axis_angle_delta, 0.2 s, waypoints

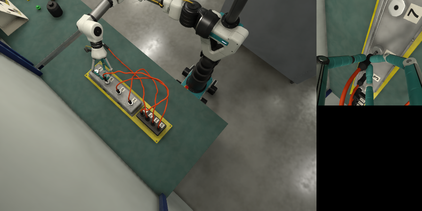R 572 -436 123, 42 32 -85, -90 29 -33, 11, tips 0 -14 197, 6 4 196, -12 7 198. Camera 717 91 1141, -19 -15 -97, -61 79 0

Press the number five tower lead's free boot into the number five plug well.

position: 0.0 0.0 -1.4; rotation: 1.00 0.02 -0.04 0.1; gripper: 0.0; thumb: -0.1 2.0 -0.7; index: -1.0 -0.2 -0.3; middle: 2.2 -2.5 -1.5
